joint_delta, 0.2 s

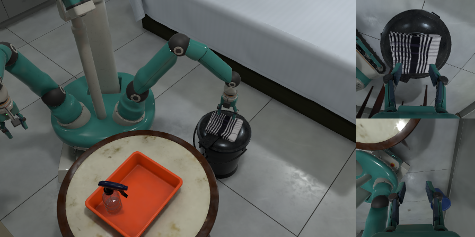R joints -19 10 74 -19 103 154, 410 -220 720, 0 0 -100, 66 -75 0, 48. L joints 80 10 102 -5 49 -104, 127 627 420, 0 0 -100, 45 89 0, 64. Torso joints 24. Camera 1219 311 1682, -65 4 -76, 7 100 0

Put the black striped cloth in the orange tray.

L500537523495440507500
